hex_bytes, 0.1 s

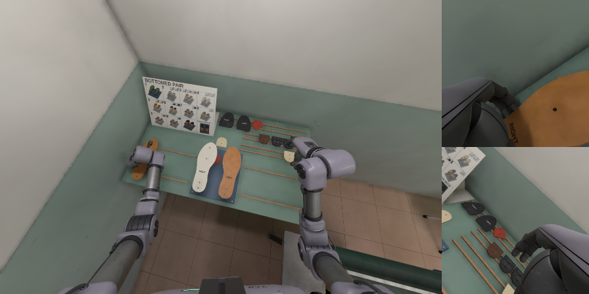R 299 595 223, 0 100 0, -4 0 100, 71, tips 15 4 125, 24 89 125, 5 89 125, -11 40 66, -27 38 59. L -462 830 265, 0 100 0, 99 0 -15, 58, tips 14 -10 124, 24 -85 125, 5 -83 125, -11 -40 58, -27 -38 53. Base. Camera 1652, 0 92 39, 100 0 0

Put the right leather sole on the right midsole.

80080080080080080044180080080080080080080080080080080080080080080081B8467028068287B68C28008008008008008008008008008008008007FD7F67E8800800800
